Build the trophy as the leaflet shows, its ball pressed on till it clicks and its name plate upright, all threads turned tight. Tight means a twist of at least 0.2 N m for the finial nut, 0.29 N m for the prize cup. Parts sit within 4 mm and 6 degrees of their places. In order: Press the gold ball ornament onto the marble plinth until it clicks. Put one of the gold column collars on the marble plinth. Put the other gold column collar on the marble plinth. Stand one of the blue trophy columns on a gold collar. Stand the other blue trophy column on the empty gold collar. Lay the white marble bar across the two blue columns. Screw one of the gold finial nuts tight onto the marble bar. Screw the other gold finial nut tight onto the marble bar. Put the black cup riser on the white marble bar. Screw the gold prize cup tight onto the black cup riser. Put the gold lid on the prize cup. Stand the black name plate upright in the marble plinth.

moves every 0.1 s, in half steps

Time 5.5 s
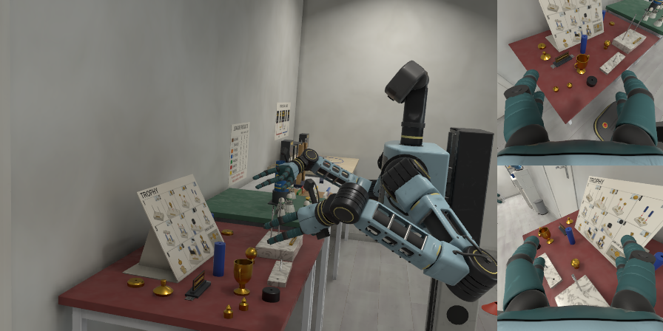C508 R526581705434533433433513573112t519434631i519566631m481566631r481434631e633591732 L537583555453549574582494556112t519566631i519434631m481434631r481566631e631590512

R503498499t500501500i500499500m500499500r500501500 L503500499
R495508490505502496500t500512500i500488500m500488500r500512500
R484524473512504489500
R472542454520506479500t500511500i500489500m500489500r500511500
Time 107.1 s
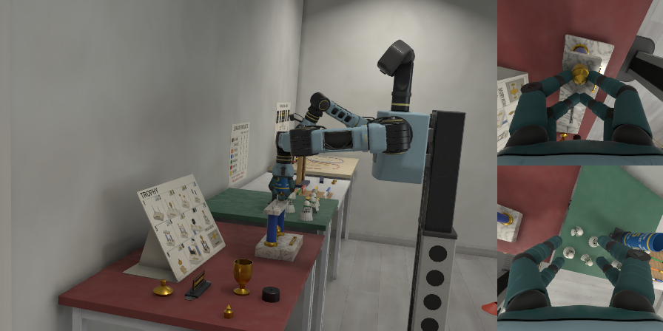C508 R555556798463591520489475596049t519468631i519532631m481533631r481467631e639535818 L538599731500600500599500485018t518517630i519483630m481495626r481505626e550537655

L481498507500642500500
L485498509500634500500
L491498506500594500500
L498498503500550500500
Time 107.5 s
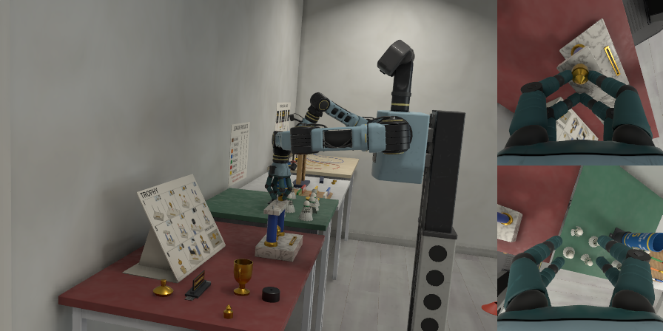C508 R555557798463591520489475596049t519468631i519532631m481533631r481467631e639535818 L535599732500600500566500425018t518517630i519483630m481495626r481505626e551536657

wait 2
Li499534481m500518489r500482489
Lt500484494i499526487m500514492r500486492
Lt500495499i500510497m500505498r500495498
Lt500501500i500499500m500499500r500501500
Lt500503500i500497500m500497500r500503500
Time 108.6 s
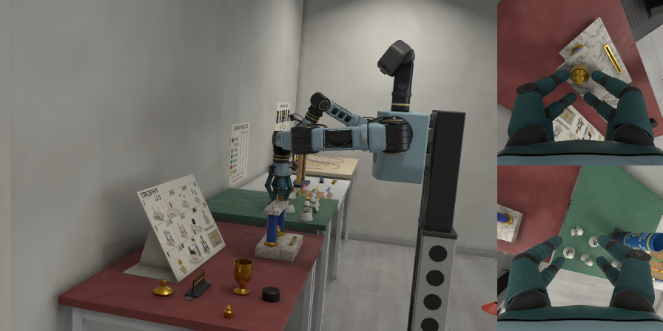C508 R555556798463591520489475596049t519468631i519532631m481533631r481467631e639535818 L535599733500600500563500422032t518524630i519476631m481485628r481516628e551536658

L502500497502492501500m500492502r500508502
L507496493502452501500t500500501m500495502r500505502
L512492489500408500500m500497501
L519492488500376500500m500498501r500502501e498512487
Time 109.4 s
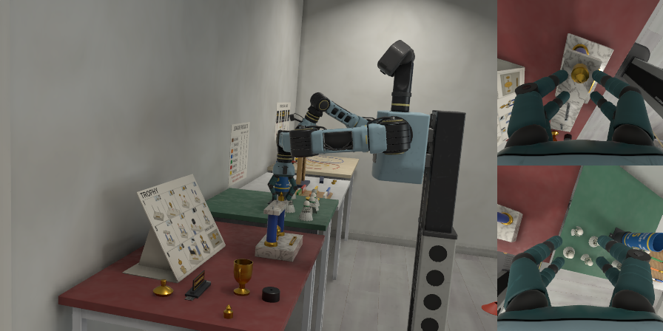C508 R555556798463591520489475596049t519468631i519532631m481533631r481467631e639535818 L540598731500600500598500518033t518524631i519475631m481476631r481524631e551538655

L524500508500360500500
L519500512500360500500
L515498514502360501500
L511498516502358501500
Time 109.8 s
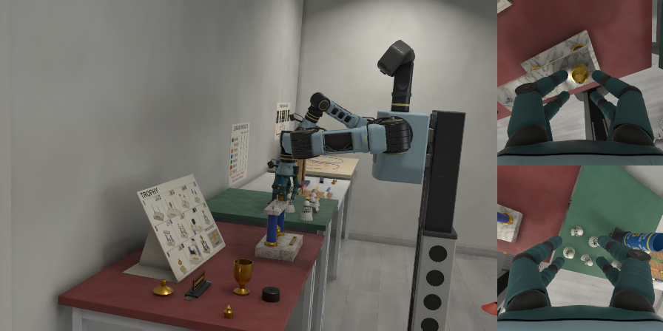C508 R555556798463591520489475596049t519468631i519532631m481533631r481467631e639535818 L543598733500600500552500585033t518524631i519475631m481476631r481524631e551539657

L509498520502358501500
L503500521500358500500
L497500520500360500500
L494498517500360500500
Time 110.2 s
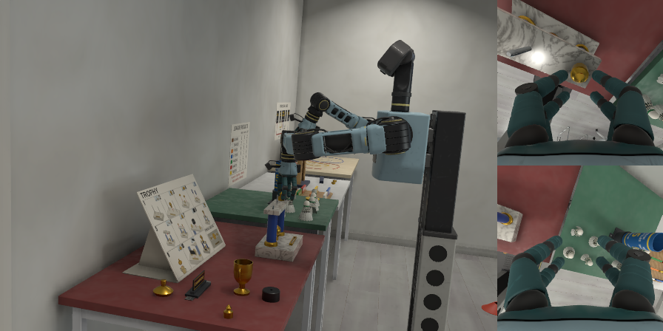C508 R555556798463591520489475596049t519468631i519532631m481533631r481467631e639536818 L543598737500600500470500595033t518524631i519475631m481476631r481524631e553541661

L491498515500360500500
L485498512500360500500
L483500508502360501500e510510518
L481500505502360501500e509514515
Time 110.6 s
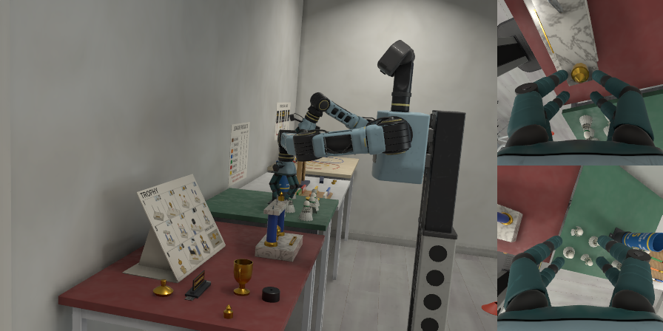C508 R555556798463591520489475596049t519468631i519532631m481533631r481467631e639536818 L541598740500600500409501541033t518524631i519475631m481476631r481524631e555542664

L481500500502358501500
L479498496500358500500
L480498490500360500500
L482500487500360500500
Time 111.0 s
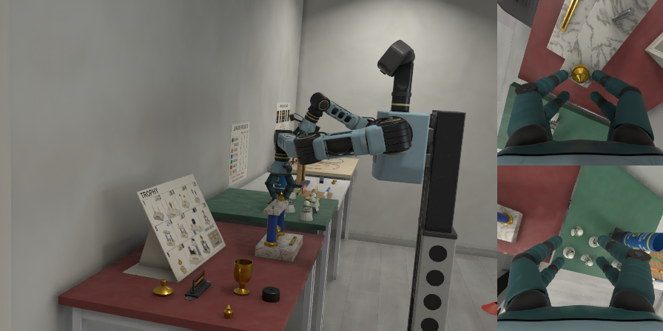C508 R555556798463591520489475596049t519468631i519532631m481533631r481467631e639535818 L537598740500600500409500459033t518524631i519475631m481476631r481524631e556544665

L484502483500360500500
L488502481500360500500
L492502479500366500500
L496500483500406500500
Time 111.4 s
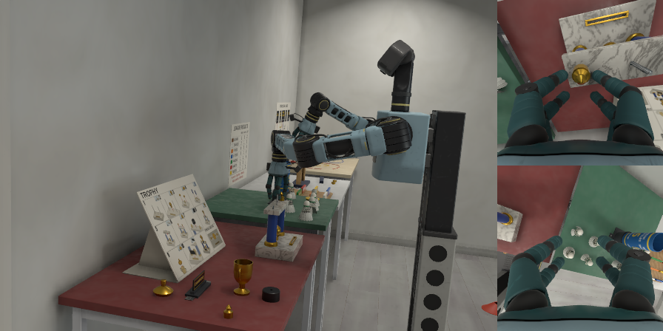C508 R555556798463591520489475596049t519468631i519532631m481533631r481467631e639535818 L534598737500600500469500405033t518524631i519475631m481476631r481524631e555546663

L499500490500450500500
hold
L502500497
hold
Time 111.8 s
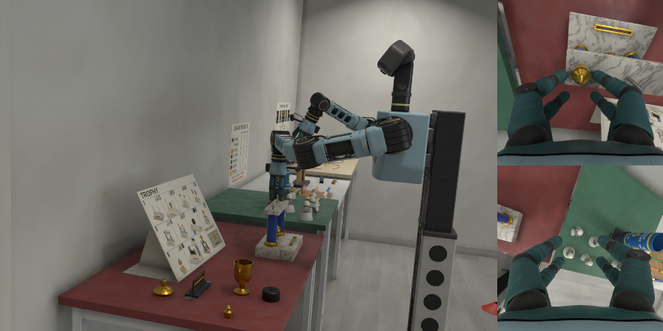C508 R555556798463591520489475596049t519468631i519532631m481533631r481467631e639535818 L534599736500600500491500400033t518524631i519475631m481476631r481524631e555546662

Lt500494500i500505500m500505500r500495500
Li500511500
Lt500494500m500505500r500495500
Lt500494500i500505500m500505500r500495500
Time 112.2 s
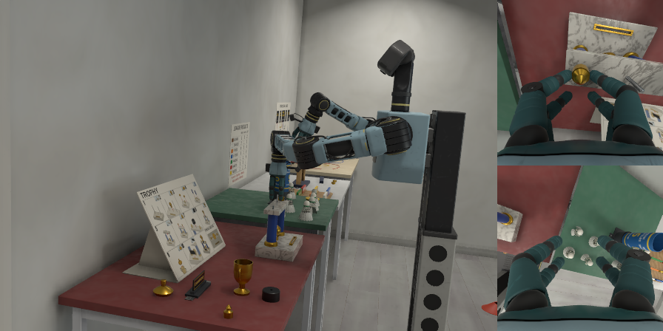C508 R555556798463591520489475596049t519468631i519532631m481533631r481467631e639535818 L534599736500600500490500400021t518520632i519482631m481480631r481520631e555546662

Lt500499500i500499500m500505500r500495500
Lt500497499i500502499m500501500r500499500
Lt500488495i500518493m500514494r500486494
Lt500480491i500531485m500526487r500474487
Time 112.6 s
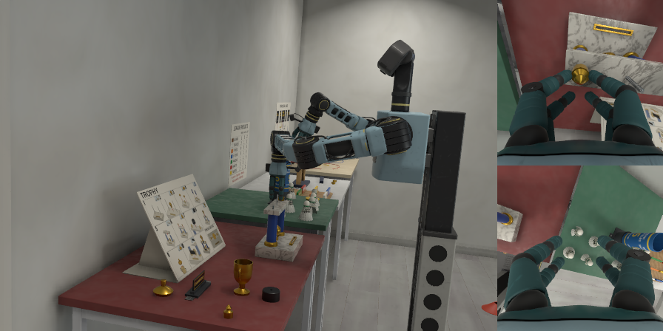C508 R555556798463591520489475596049t519468631i519532631m481533631r481467631e639535818 L534599736500600500490500400019t518518631i519483631m481488629r481512629e555546662

L503498499500508500500t500477489i500534481m500529483r500471483
L504498505500548500500t500479490i500532483m500518489r500482489
L507498511500592500500t500479491i500530484m500515491r500485491
L512498515500624500500t500481492i500529486m500514493r500486493
